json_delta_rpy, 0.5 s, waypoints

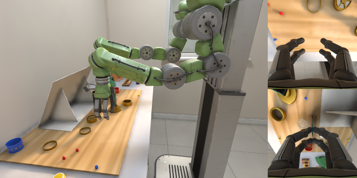R 611 -120 964, 0 0 -100, 100 1 0, 0, tips 18 -7 146, 18 7 146, -18 6 145, -18 -6 145. L 468 265 925, 0 0 -100, -2 -100 0, 43, tips 19 30 146, 18 -30 147, -18 -30 147, -18 30 146. Base. Camera 241 830 1260, 15 -93 -34, -99 -15 -2

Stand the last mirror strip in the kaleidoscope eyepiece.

{"right": {"position": {"x": -49.4, "y": 58.8, "z": 25.7}, "rotation": {"roll": -0.2, "pitch": -0.4, "yaw": -25.6}, "thumb": {"thumb_x": 0.0, "thumb_y": 9.5, "thumb_z": -4.6}, "index": {"index_x": 0.0, "index_y": -14.5, "index_z": -6.6}, "middle": {"middle_x": 0.0, "middle_y": -11.8, "middle_z": -6.1}, "ring": {"ring_x": 0.0, "ring_y": 11.8, "ring_z": -6.1}}, "left": {"grip": 0.35, "thumb": {"thumb_x": 0.1, "thumb_y": -0.2, "thumb_z": 0.0}, "middle": {"middle_x": 0.0, "middle_y": -0.1, "middle_z": 0.0}, "ring": {"ring_x": 0.0, "ring_y": 0.6, "ring_z": -0.1}}, "base": {"forward": -0.1, "left": 0.1, "turn_left": 0.0}}
